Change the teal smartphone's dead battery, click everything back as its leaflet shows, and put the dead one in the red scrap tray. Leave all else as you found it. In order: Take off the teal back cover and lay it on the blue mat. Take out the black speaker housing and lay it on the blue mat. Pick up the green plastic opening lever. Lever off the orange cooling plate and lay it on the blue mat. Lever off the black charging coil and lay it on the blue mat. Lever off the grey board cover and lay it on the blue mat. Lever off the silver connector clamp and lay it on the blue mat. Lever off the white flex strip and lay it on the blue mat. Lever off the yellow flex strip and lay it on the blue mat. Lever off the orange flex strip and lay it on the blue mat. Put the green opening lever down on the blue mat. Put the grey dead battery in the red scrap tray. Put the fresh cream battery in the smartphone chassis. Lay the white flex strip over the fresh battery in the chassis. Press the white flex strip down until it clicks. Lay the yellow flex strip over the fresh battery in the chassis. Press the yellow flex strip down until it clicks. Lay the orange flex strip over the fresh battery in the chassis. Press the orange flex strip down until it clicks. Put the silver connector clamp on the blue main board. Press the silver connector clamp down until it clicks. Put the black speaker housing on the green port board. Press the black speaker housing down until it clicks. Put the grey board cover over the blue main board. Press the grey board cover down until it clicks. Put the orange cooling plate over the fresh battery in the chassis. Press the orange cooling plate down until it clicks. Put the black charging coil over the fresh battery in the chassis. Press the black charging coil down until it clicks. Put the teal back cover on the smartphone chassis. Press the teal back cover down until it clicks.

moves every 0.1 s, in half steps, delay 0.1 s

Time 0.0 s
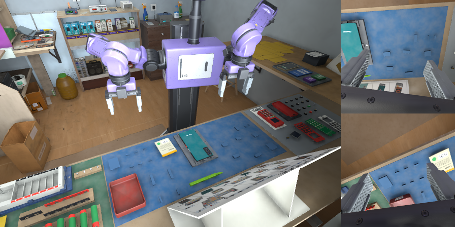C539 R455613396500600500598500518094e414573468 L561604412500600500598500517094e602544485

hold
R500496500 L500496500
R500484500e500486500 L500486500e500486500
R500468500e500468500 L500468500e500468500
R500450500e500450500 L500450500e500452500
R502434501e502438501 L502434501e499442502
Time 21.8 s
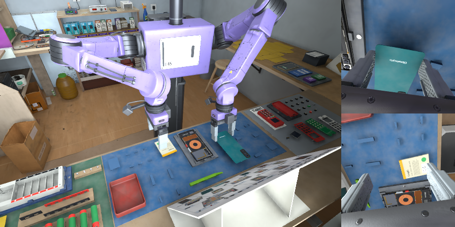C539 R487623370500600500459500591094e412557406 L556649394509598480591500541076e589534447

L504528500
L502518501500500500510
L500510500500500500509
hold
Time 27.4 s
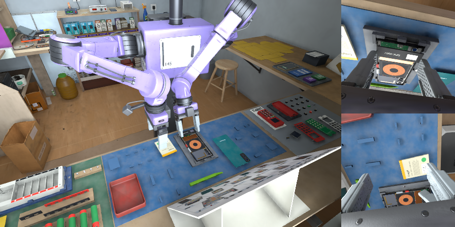C539 R487623370500600500459500591094e412557406 L519647399517591462591500541071e561534442

hold
L504492500
L515486502
L541480506e538480514
L570480511e560474520
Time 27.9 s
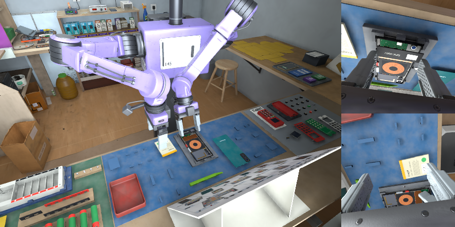C539 R487623370500600500459500591094e412557406 L520646399517591461591500541071e562533442

L605486516e580472526
L629492518e593472532
L638502522e596478534
L632510520e590488533
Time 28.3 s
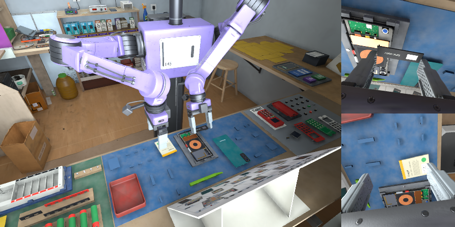C539 R487623370500600500459500591094e412557406 L539643402517591461591500541071e576528447

L604526517
L572540512
L540546507
L519544504
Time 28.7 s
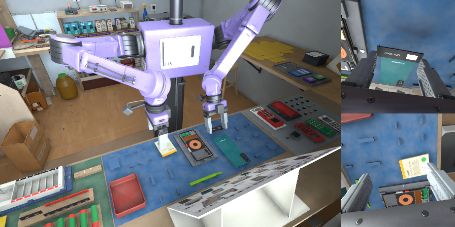C539 R487623370500600500459500591094e412557406 L552648404517591462591500541071e585530449

L506534501
L502522501500500500510
hold
hold
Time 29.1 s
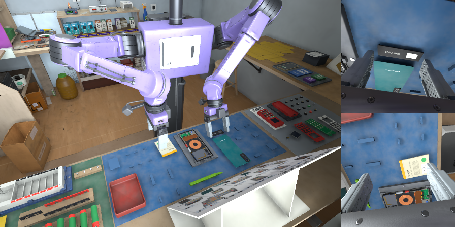C539 R487623370500600500459500591094e412557406 L553653404517591462591500541081e584532446

L500502500
hold
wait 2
R513506494500500500495 L500496500
R530514485500500500482 L500490500
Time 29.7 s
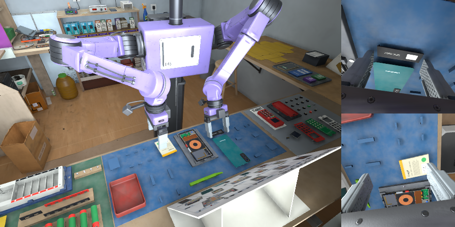C539 R487623370500600500459500591094e412557406 L553653404517591462591500541081e584533446

R560526470 L500480500501498503500
R586538458500502500486 L504470498501496505496
R608546448 L506466494504490512500
R621552442500502500486 L509468489506484517496
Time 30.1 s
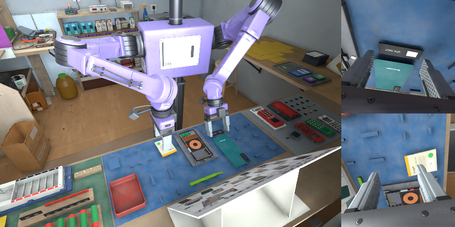C539 R495627365499600500459500591062e423558400 L553650404516591462591501542077e586530449

R627554439498502499500 L512476484509476524500e555500526
R628556437498502499487 L515484479512470530497e564512522
R625556439 L518488478513466533500e569522520
R618552442499502497495 L519492476513466536496e568526519
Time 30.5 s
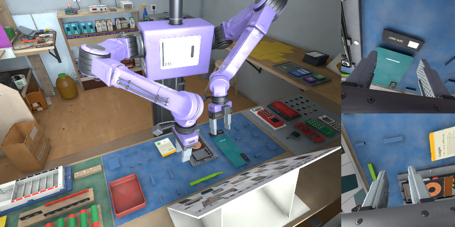C539 R512635357499600501460499592035e440563395 L555646402510594467586508551070e592530452

R598544453 L519492476513466536500e567530521
R574532465 L516492477513466536497e565534520
R545518480497500498500 L514490476513466536500e563540519
R523508488 L514490476515464534496e560542520
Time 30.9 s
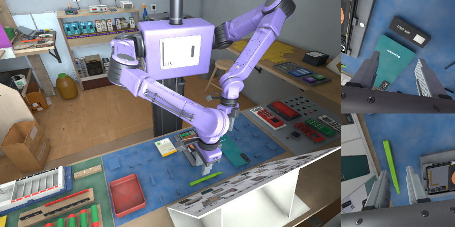C539 R528642349499600501461498592030e461570396 L558645398497597475572519567063e602534455

L516490477515464534500
L516490477513464536497
L515490474513466536500
L515490474513466536496
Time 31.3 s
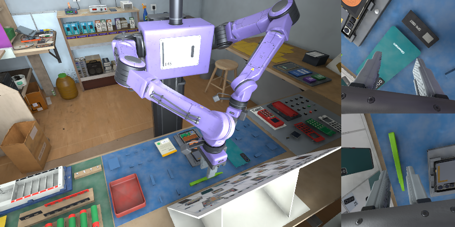C539 R531643348500600500461500592030e464572396 L560644395484597480554525581056e611540458

L516490473513466536500
L515490474513466536497
L516488473512466535500
L516488473512464535496
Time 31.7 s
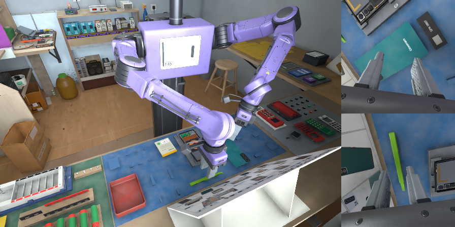C539 R531643348500600500461500592030e464572396 L562642391469593483533527591049e618547461

L516488473512464535500
L516488473513464536497
L516488473513466536500e526544515
L517488471513466536496e524544514
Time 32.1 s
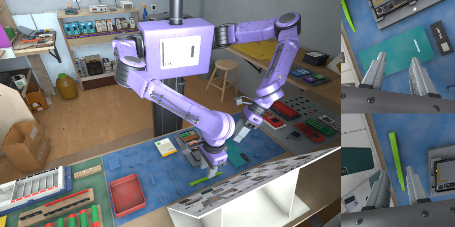C539 R531643348500600500461500592030e464572396 L564640386455587482510525596042e622553463

L517486471513466536500e521542515
L519486472513466536497
L517486471513466536500
L517486471512464535496
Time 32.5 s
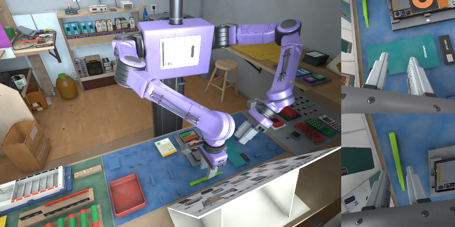C539 R531643348500600500461500592030e464572396 L568638381441578478485516598035e626561466

L517488471513466533500
L516486473511468532500
L514488476510474527500
L512492484507480520500
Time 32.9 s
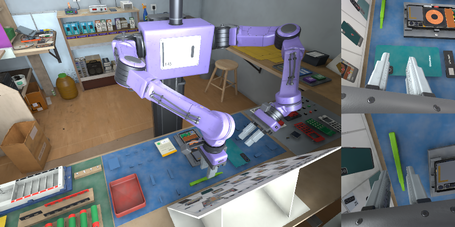C539 R531643348500600500461500592030e464572396 L570636377433569473468506594031e627564467

L506494490504488512500
hold
hold
hold
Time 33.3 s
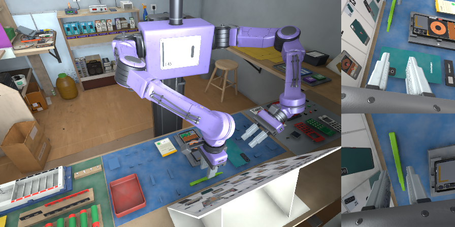C539 R531643348500600500461500592030e464572396 L571635375430564469459500591031e628566467

L500500500
hold
R499502502
R500512500
R500528500500500500496
R500546500
R501558503
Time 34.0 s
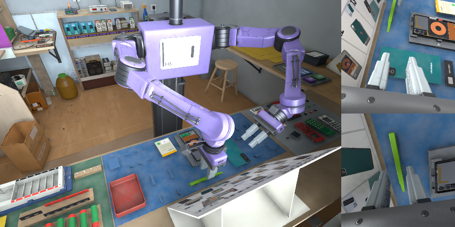C539 R531645348500600500461500592026e465573396 L571635375430564469459500591031e628566467

R501556503
R502544501
R502530501
R500518500
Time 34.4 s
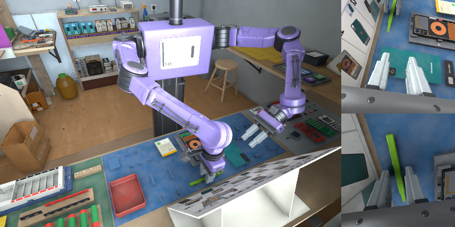C539 R531653348500600500461500592026e466577397 L571635375430564469459500591031e628566467

R500510500
hold
hold
R500500500500500500474
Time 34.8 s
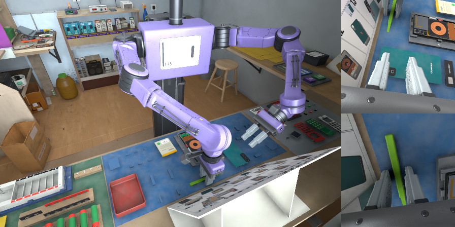C539 R531655348500600500461500592026e466578397 L571635375430564469459500591031e628566467

hold
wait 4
R499496502
R499490502
R500474500
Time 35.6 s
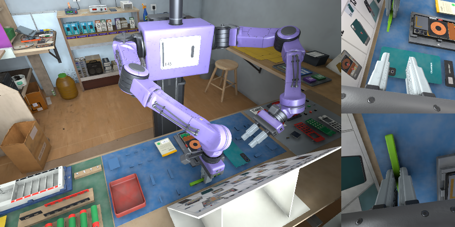C539 R531655348500600500461500592010e466578397 L571635375430564469459500591031e628566467

R500458500
R500446504500494500500
R500442512500488500500
R498452522500476500500
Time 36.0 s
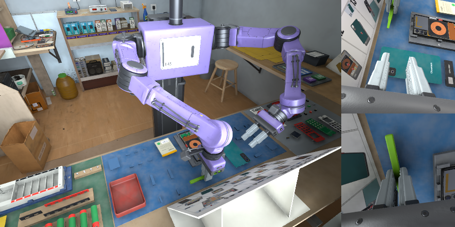C539 R531650348500600500461500592010e465576397 L571635375430564469459500591031e628566467

R498468534502466501500
R499484541502456501500
R498492546502452501500
R498496546500450500500
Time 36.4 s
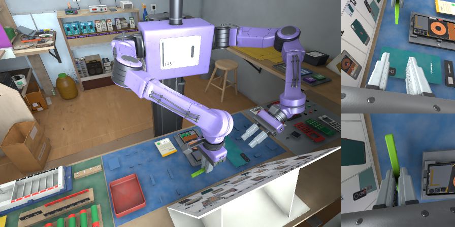C539 R531644352500600500447500585010e461571396 L571635375430564469459500591031e628566467

R499498548500448500500
R499500548500448500500
R499500548500448500500
R499500548502448501500
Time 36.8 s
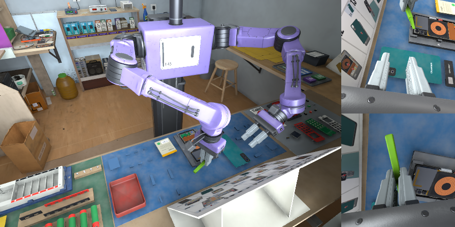C539 R531643359500600500426500567010e457569395 L571635375430564469459500591031e628566467

R499500548502448501500
R498500550502448501500
R499500548501448498500
R497498547501450498500
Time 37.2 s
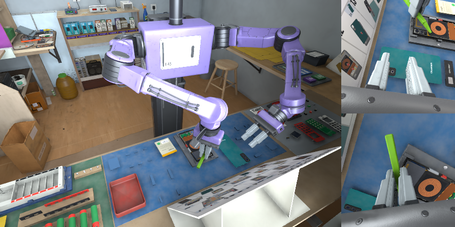C539 R531644368500600500409500541010e454566395 L571635375430564469459500591031e628566467

R499500544501452498500
R499500537500462500500
R498500527500468500500
R500500516500464500500
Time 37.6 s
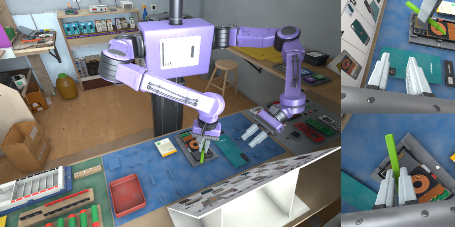C539 R531644374500600500402500518010e452565395 L571635375430564469459500591031e628566467

R499500509500450500500
R501500503500422500500
R499500502500398500500
R500498500500382500500
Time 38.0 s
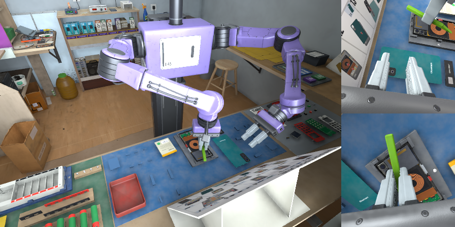C539 R530644376500600500400500495010e452565395 L571635375430564469459500591031e628566467

R500498500500374500500
R500498500500370500500
R500500500500368500500
R500500500500368500500
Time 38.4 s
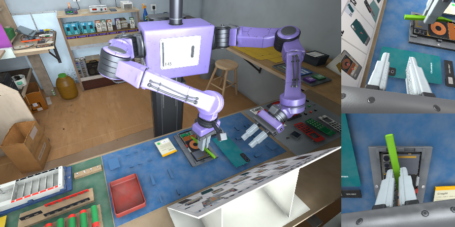C539 R531643376500600500429500429010e453563395 L571635375430564469459500591031e628566467

R500500500500368500500
R500500500500368500500
R500500500500372500500
R500500500500388500500
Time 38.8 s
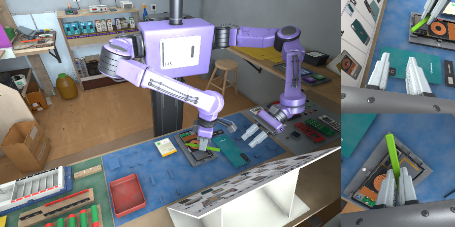C539 R531644376500600500492500400010e453562396 L571635375430564469459500591031e628566467

R501500498500410500500
R505500487500442500500
R514500469
R526504441
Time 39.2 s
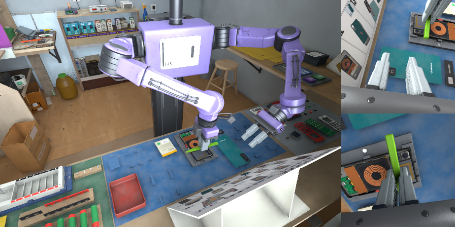C539 R531644375500600500536500407010e454561396 L571635375430564469459500591031e628566467

R535512421
R535532421
R530548434
R518556457 L500500500
